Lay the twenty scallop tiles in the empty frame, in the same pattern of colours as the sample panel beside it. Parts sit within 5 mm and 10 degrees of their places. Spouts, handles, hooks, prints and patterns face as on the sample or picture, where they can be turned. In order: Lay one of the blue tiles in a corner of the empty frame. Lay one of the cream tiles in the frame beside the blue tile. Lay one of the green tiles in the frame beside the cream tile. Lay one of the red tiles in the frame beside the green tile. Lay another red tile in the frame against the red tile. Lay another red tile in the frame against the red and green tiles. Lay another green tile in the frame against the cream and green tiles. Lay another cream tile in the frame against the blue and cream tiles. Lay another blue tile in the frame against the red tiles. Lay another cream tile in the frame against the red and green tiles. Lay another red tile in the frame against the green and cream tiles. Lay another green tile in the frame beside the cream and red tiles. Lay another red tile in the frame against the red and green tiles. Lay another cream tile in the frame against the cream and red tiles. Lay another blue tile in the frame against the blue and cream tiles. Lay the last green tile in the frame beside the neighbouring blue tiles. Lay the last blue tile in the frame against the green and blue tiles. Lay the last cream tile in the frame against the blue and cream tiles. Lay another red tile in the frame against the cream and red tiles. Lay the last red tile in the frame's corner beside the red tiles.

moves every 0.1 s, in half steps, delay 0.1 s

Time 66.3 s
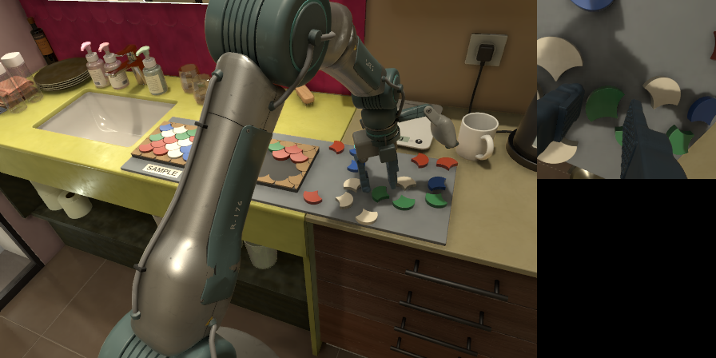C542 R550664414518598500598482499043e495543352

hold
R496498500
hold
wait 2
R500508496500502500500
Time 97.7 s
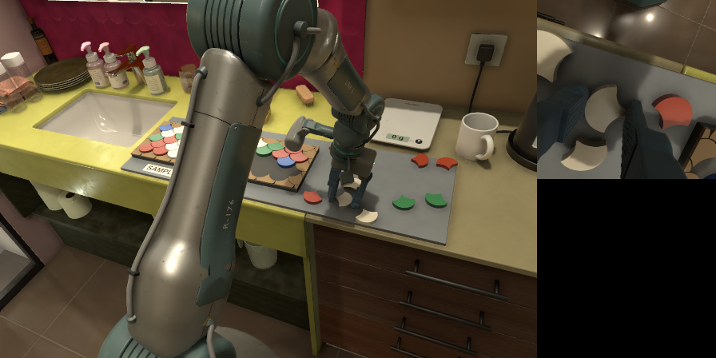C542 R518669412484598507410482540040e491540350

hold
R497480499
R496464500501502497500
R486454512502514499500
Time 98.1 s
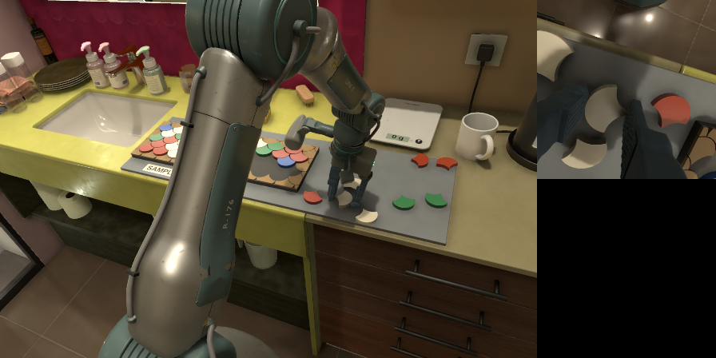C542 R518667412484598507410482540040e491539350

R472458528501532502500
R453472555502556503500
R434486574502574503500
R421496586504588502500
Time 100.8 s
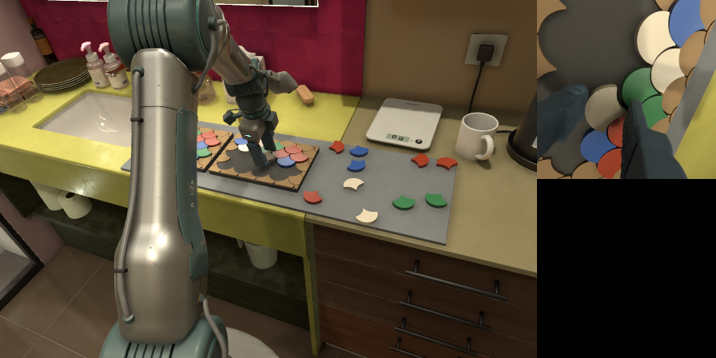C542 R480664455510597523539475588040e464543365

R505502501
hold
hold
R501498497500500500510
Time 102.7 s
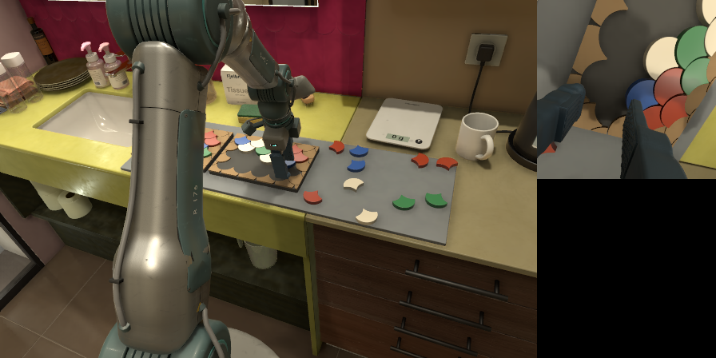C542 R494660437505597522524477594043e470536354

R556508413494478500500
R540514440494486502500
R524518462496490501500
R510514480
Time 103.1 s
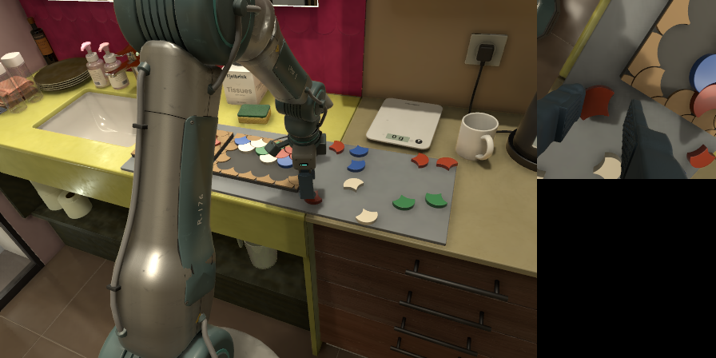C542 R504663421502598520511480597043e476533346

hold
hold
hold
hold
hold
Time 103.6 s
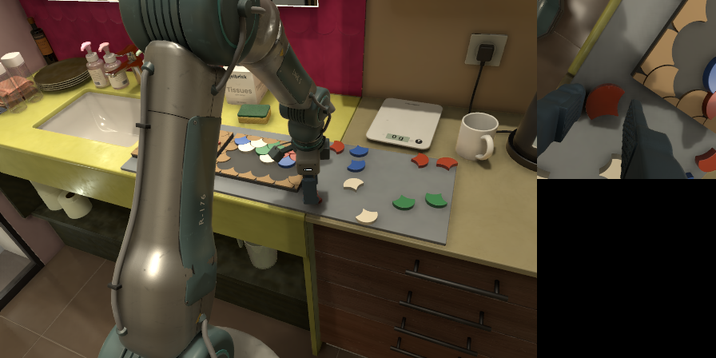C542 R505664420502598519509481598043e477533346

R498498500
hold
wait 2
R498508498
R497520496
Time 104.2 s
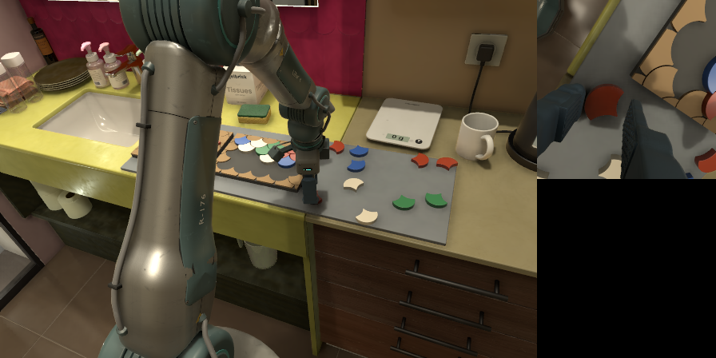C542 R505664420502598519509481598043e477533347

R497524496
R498518498
R498510498
R500504498
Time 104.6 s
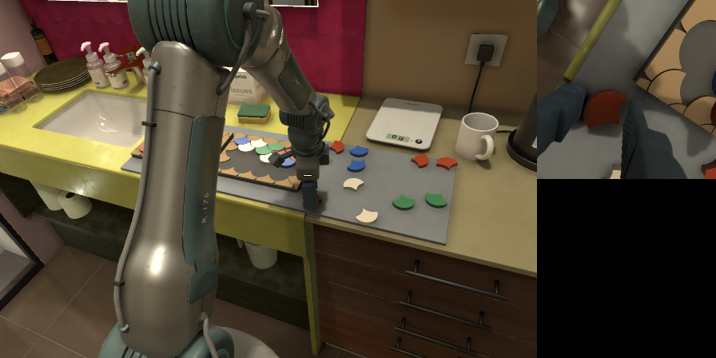C542 R505669420502598519509481598043e478535349

hold
R500498498500500498489
hold
R500498498500500500500
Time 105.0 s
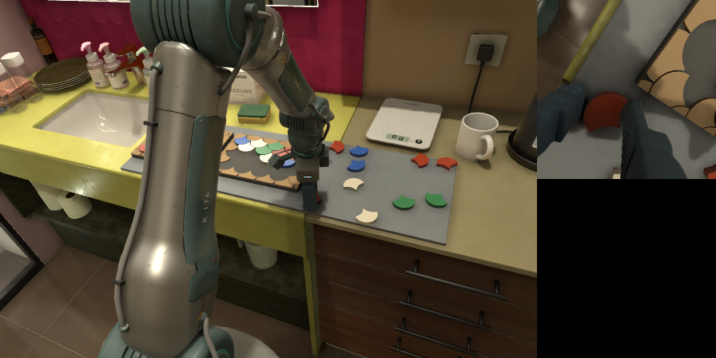C542 R505669420502598519509481598040e478535350

R500498498
hold
R498498500500500500493
R498498500500500500504
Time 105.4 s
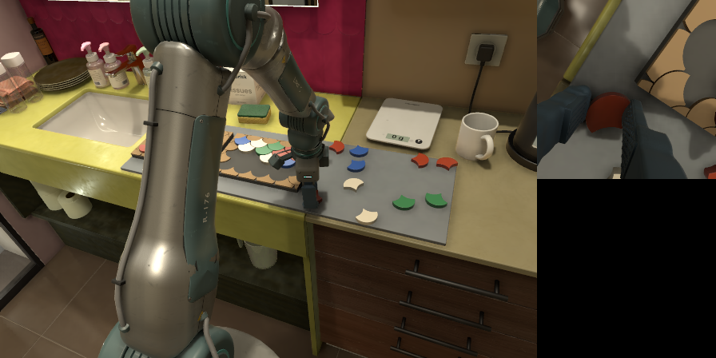C542 R505669420502598519509481598037e478535350

R500498498
hold
R500498498
hold
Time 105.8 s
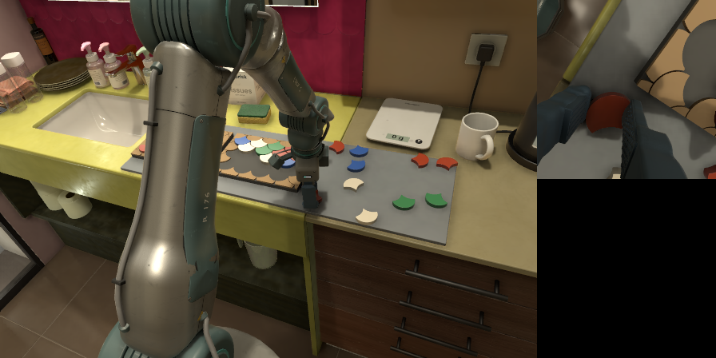C542 R505669420502598519509481598037e478535350

hold
R500480498
R496464501
R486454511502498500500
R470460525502494500500
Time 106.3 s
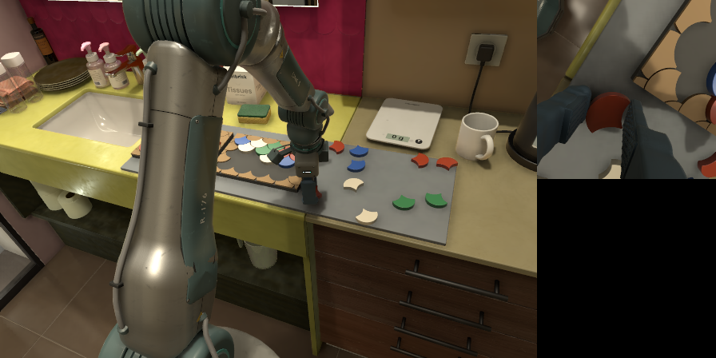C542 R504665420502598519509481598037e477534348

R450472549502490500500
R432486567504486499500
R415496583506482499500
R405496589506480501500
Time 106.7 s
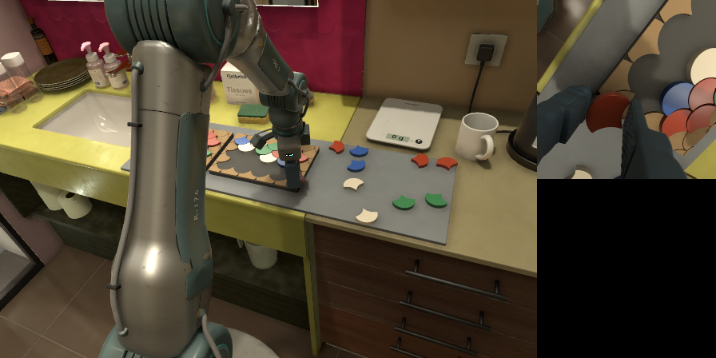C542 R493661431501598520501480598037e473533349

R401498593506478501500
R404498591508480502500
R415498581508482502500
R429496569506484502500
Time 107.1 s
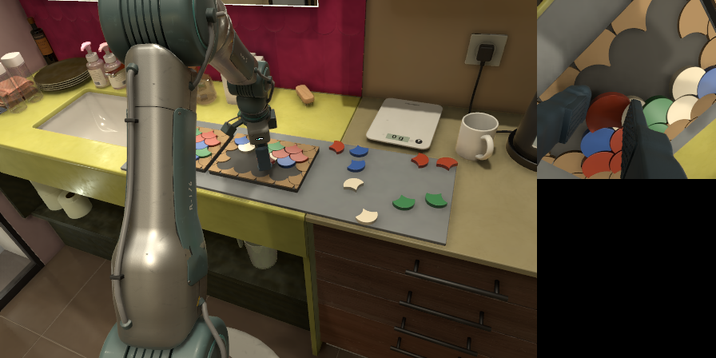C542 R474661450498597524487476596037e465539359

R450502548506488502500
R468508530504492502500
R485506513
hold
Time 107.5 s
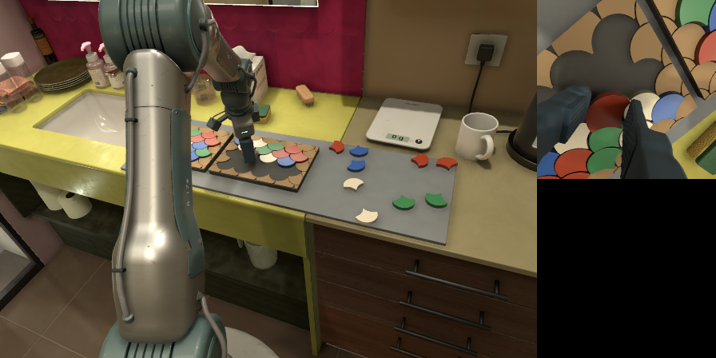C542 R464662459495596526480474594037e461544365

hold
R502498496
hold
hold
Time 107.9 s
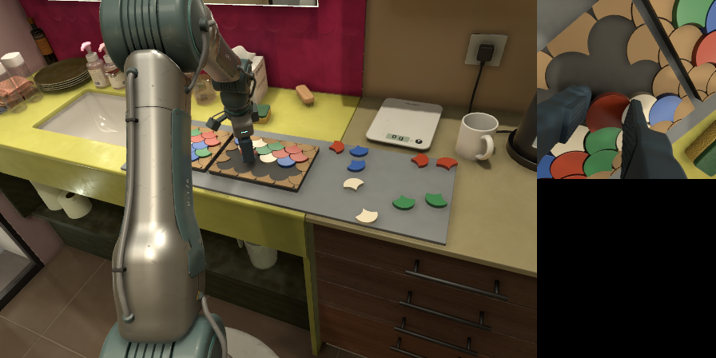C542 R464662460495596526480473594037e461544366

R502496496
R504496496
hold
hold
R500498498
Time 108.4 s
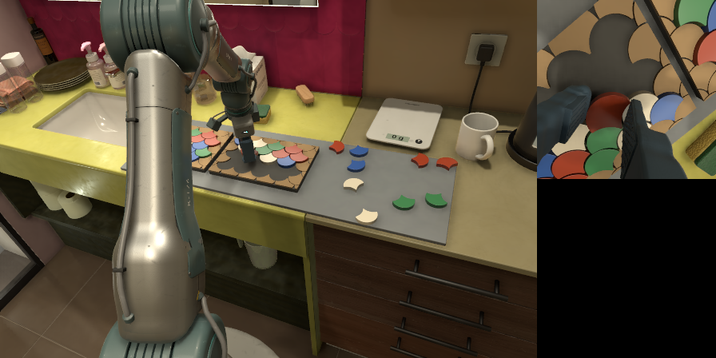C542 R464662459495596526480473594037e461544366

hold
R500502496
R500510496
R502514498
R504510500500498500500
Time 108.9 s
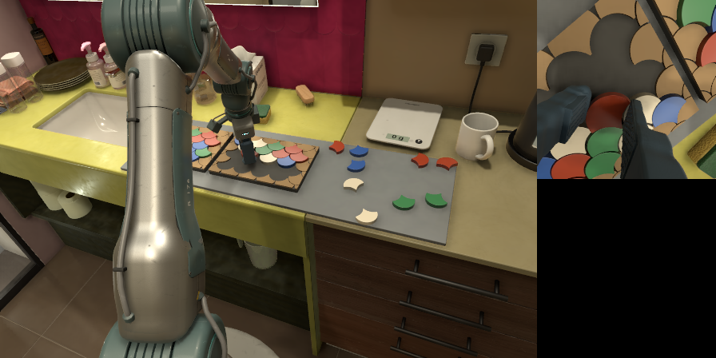C542 R464664459495596526480473594037e461544366

R504502502502496500500
hold
hold
R500498498
R500498498500500500510
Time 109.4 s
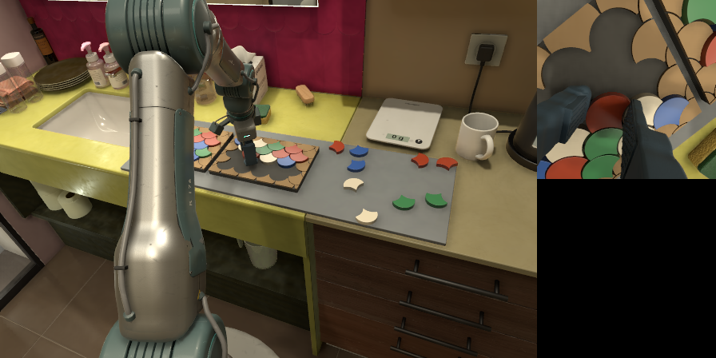C542 R464665460494596527479473594037e462545367

R500498498500500500503
hold
hold
hold
hold
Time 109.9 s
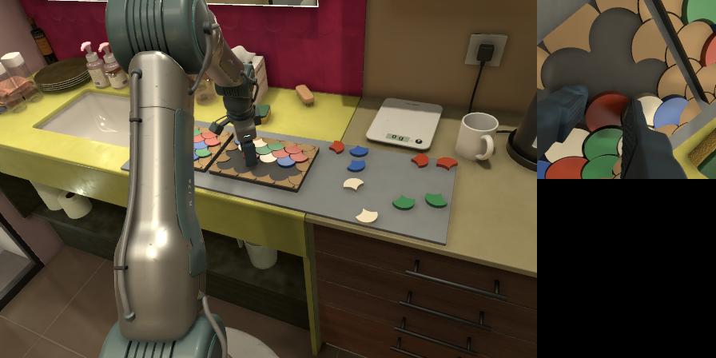C542 R464665460494596527479473594040e462545367

hold
R502486498
R504474496500500500504
R519470490500502500500
R541478478500504500500
R570490465498508500500
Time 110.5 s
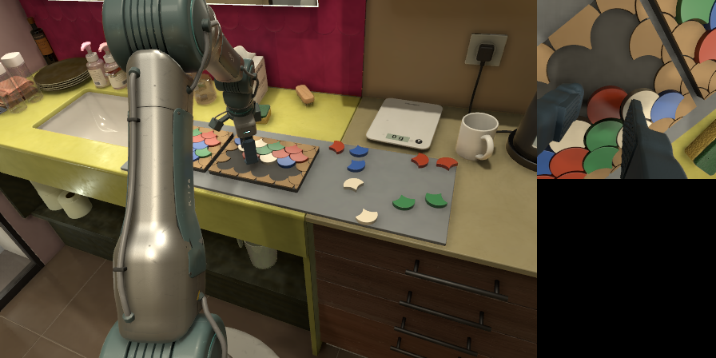C542 R466662459495596527479473594044e462544365

R595494455498512500500
R615498445496514500500
R626498440496516500500
R632496437496516500500
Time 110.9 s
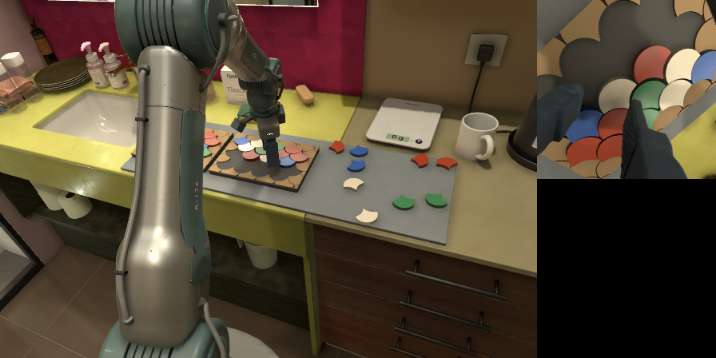C542 R483661451496597525486474596044e470541361

R633496436498516500500
R631498436498516498500
R632498439496516498500
R630498439496514498500
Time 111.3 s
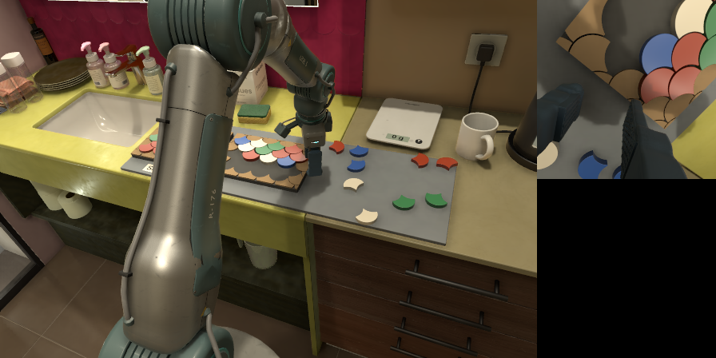C542 R510661439499597524497476597044e481539355

R631498438496514498500
R632498437496516498500
R631498438496516499500
R630498438496516499500
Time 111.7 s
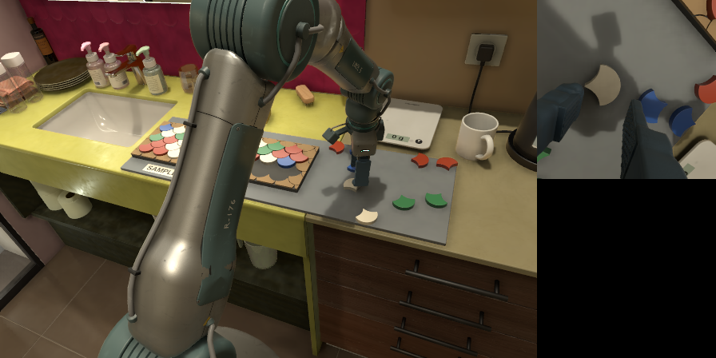C542 R537660427501598522507478597044e493541350

R627498441498516498500
R615502447498514498500
R596508454498512499500
R566514468498508499500
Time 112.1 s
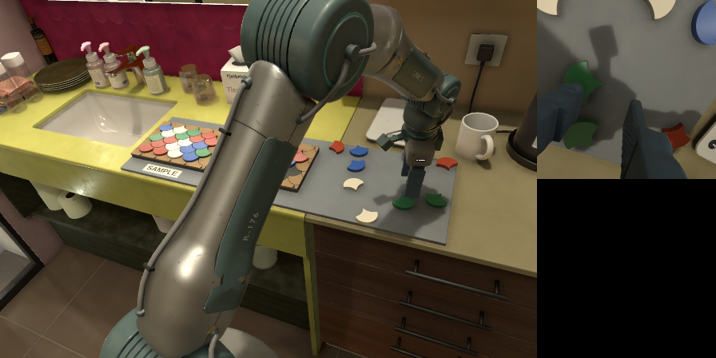C542 R564661415503598520518480596044e505545346

R540518480498506499500
R518510490
hold
hold
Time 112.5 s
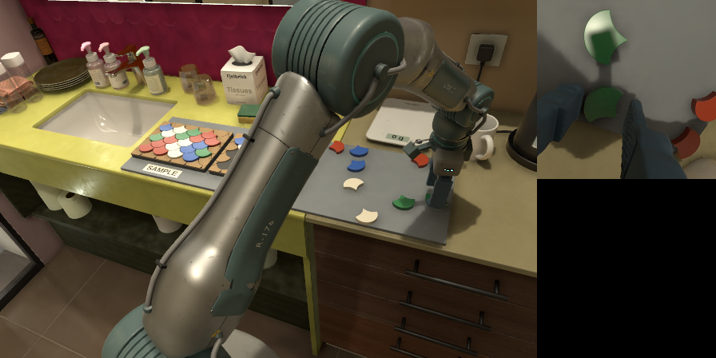C542 R574664410503598518522482596044e511549346

hold
hold
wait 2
R494496502
hold
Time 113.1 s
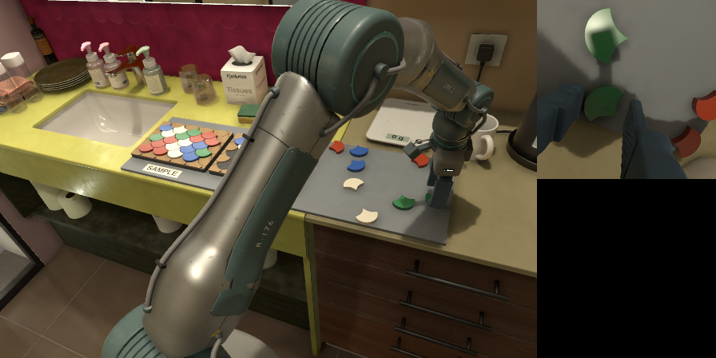C542 R574664410504598518522481596044e511549346

hold
hold
R499510496
R498520494
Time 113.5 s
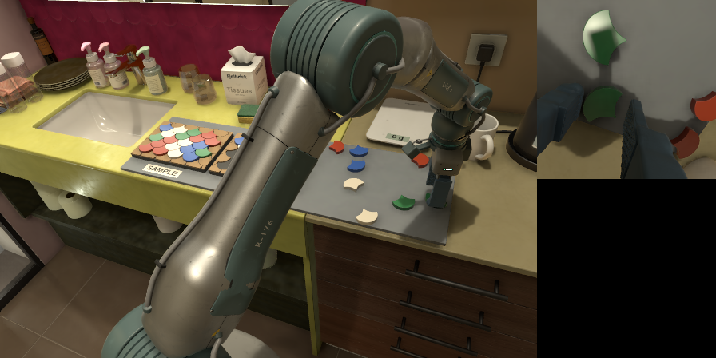C542 R574664411504598518522481596044e511549346

R498524494500498500500
R499518498
hold
R498504499
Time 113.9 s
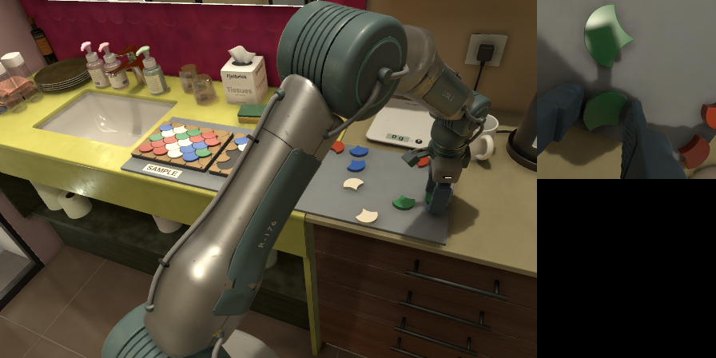C542 R574669410504598518521481596044e513551347

hold
R498498499500500500487
hold
hold
hold
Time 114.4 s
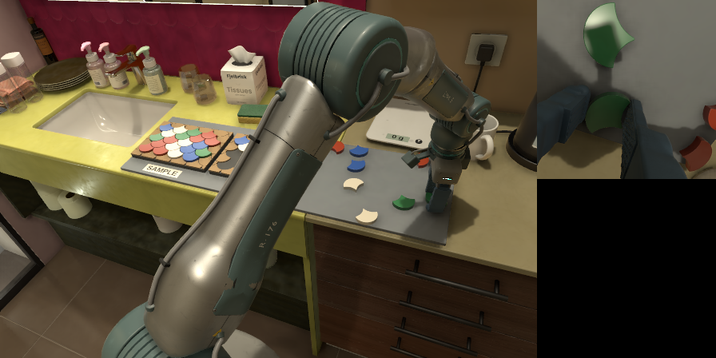C542 R574669410504598518521482596037e513551347

hold
R498496499499500498493
R498496499499500498504
hold
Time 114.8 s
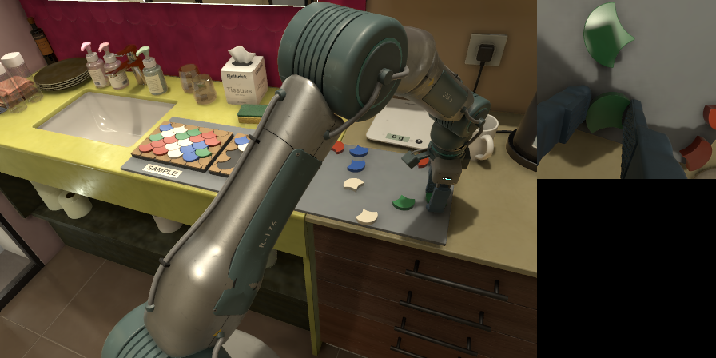C542 R574669410504598518521482596037e513551347

hold
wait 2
R498480499
R494462500
R479452506
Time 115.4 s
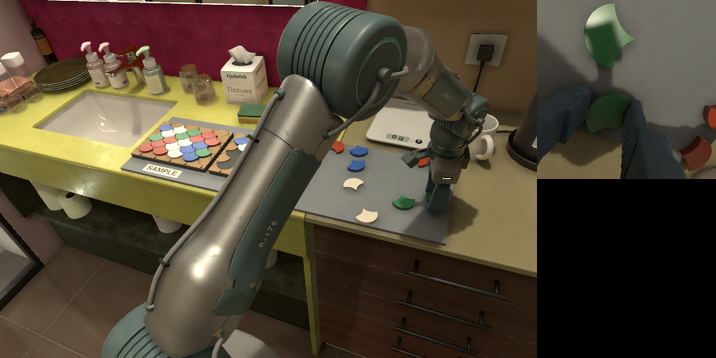C542 R574669410504598518521482596037e512551347

R459458517502496499500
R430472532502492499500
R406486542501490502500
R383496551501490502500
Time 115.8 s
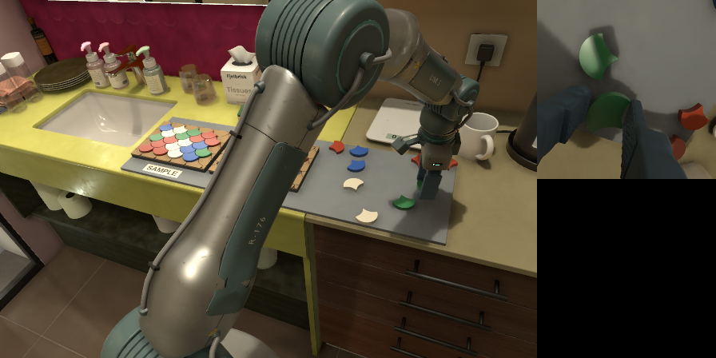C542 R566661413504598519519481596037e506545346

R372496556502488499500
R366496559502488500500
R367496558502488502500
R369498559502488502500
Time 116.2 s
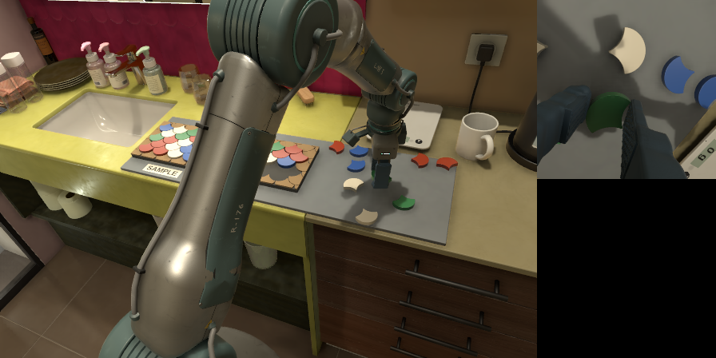C542 R542660424503598520511480597037e494541350

R368496558502486502500
R367498558502486502500
R369498558502486502500
R370496559502488502500
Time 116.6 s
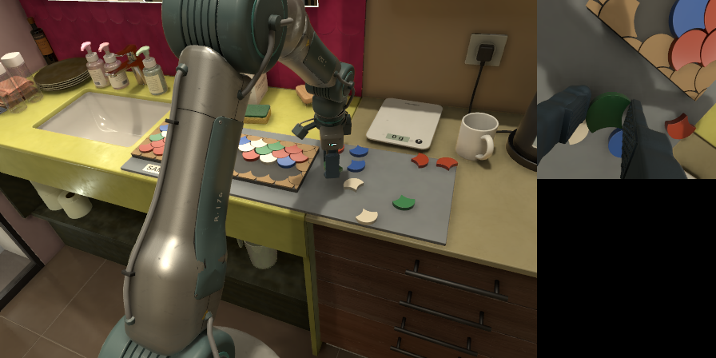C542 R515660436501598521502479598037e482539354

R369496560502488502500
R368498559502488502500
R369498557502486500500
R370496558502486500500
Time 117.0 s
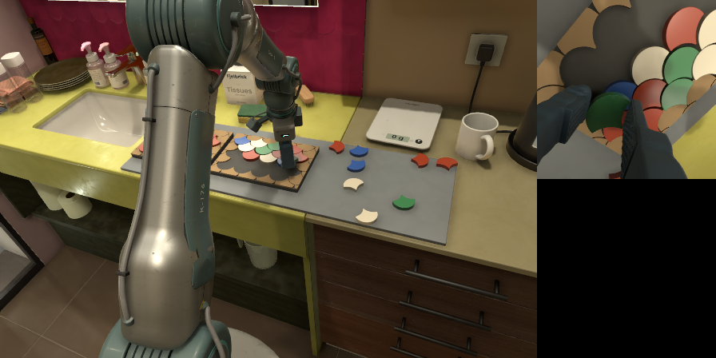C542 R488660449499598521494479597037e471541360

R372496556502488502500
R387498552502490502500
R404498542502490502500
R432504528504492502500
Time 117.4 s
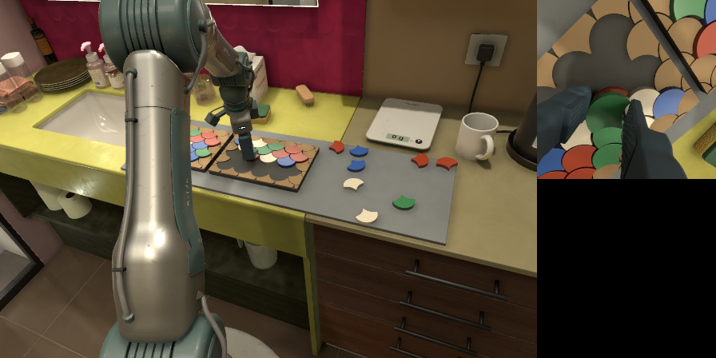C542 R462660460498598522485478596037e460545367

R459510517
R483508509502498502500
hold
hold
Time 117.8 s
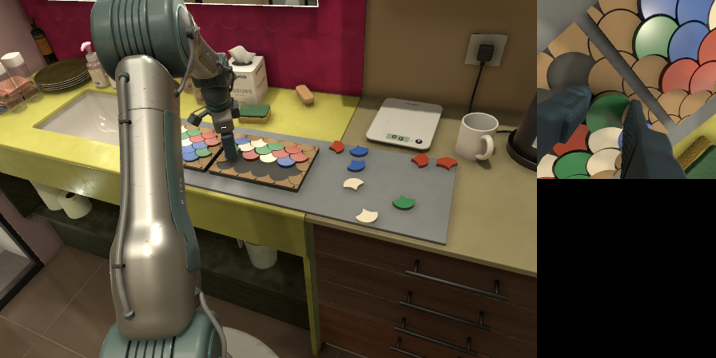C542 R452662465496597523482477596037e455548370

hold
hold
hold
R505498494
hold
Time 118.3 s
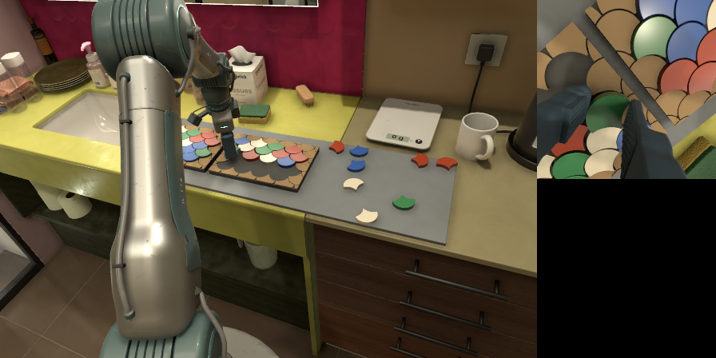C542 R452662465496597523482477596037e455548370

hold
hold
R500504498
R500510498
R502510498500498500500
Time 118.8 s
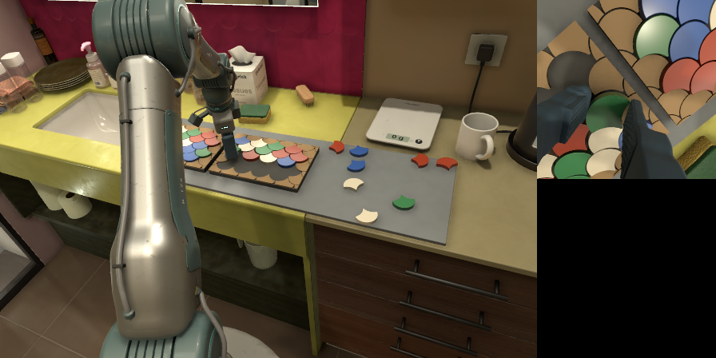C542 R452663465496597523482477596037e455548370

R504504500500496500500
R506500501
R504500498500498500500
hold
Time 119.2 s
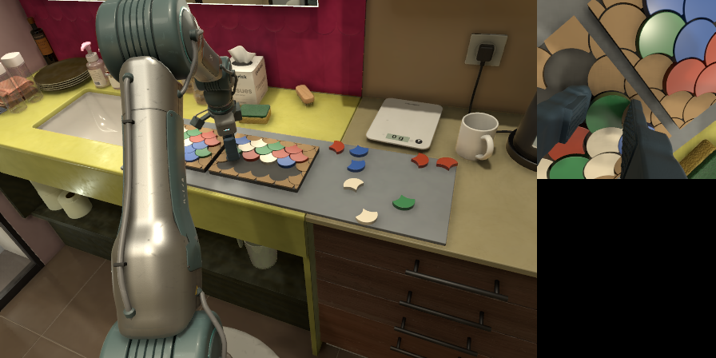C542 R453665465495597523480477595037e456549371

R500498496500500500510
R500496498500500500503
hold
hold
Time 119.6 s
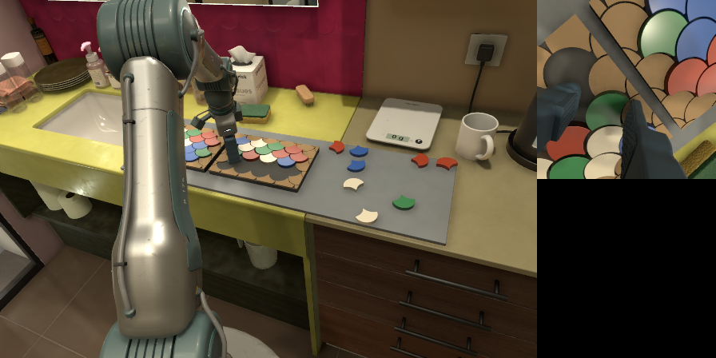C542 R453665465495597523480477595047e456549371

hold
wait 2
R502484496
R504474496500498500504
R519472494500486500500
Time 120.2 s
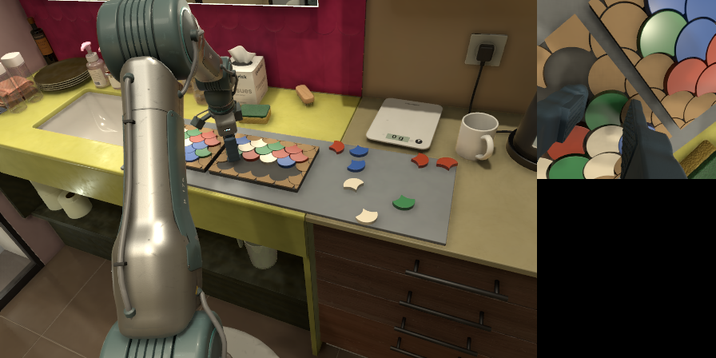C542 R453664465495597522480477595040e456549371

R539480493500468500500
R571488489500444500500
R595494487498424500500
R616498483498408499500
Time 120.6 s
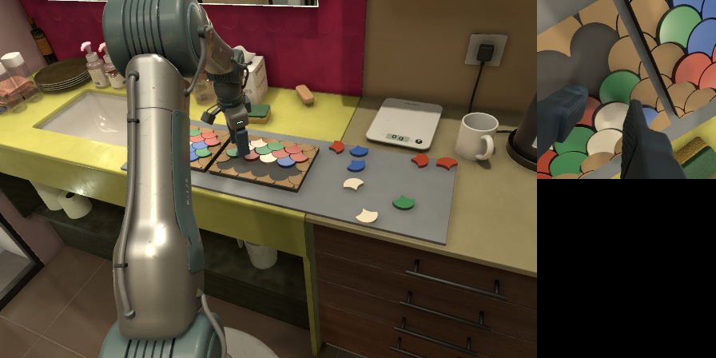C542 R460660464491597521459477589040e461548370

R626498480498398499500
R631498477498392499500
R630498477497390497500
R631498478500392496500
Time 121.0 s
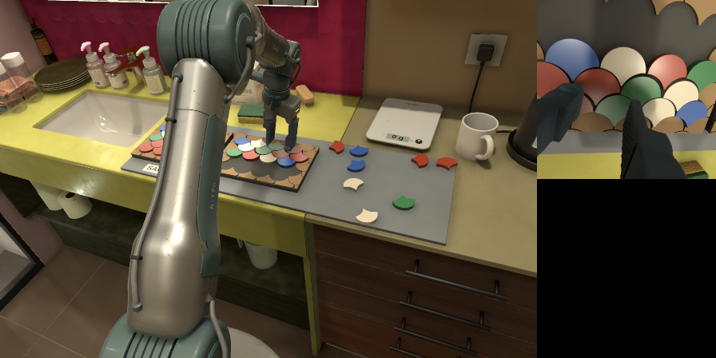C542 R485660461481598509412479542044e476554373

R629498480501394497500
R617502481500404498500
R597508484498420496500
R566514487499442496500
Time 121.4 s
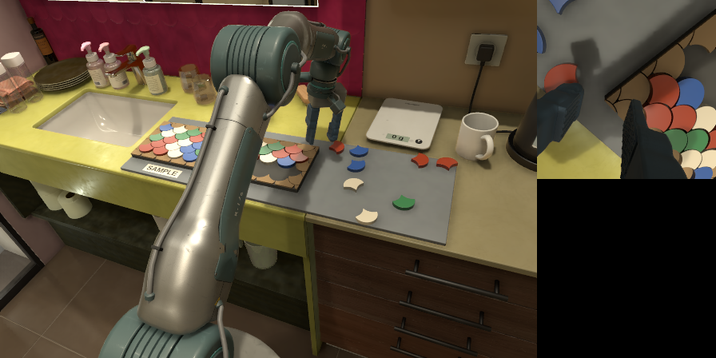C542 R511661457481598495406480472044e489566377

R541518491501464498500
R520512496501482498500
R506504497
hold
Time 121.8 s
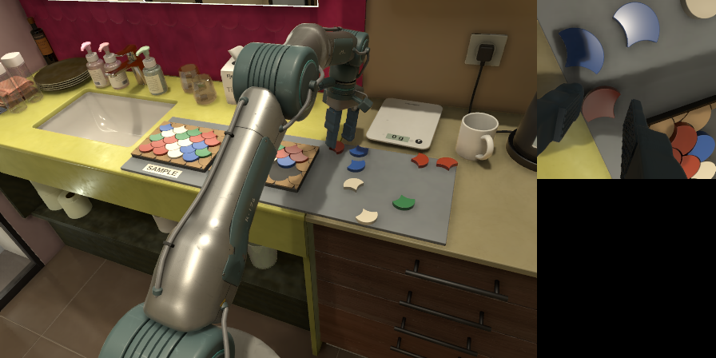C542 R522664456484598490419481445044e494573379

hold
hold
hold
R497498501
R496498500
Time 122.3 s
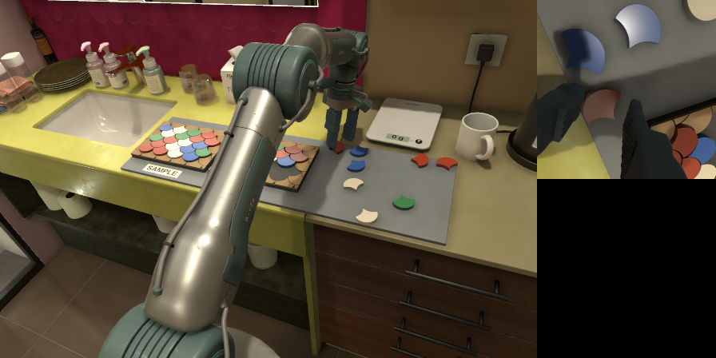C542 R522664456485598490419482445044e494573379

hold
hold
hold
hold
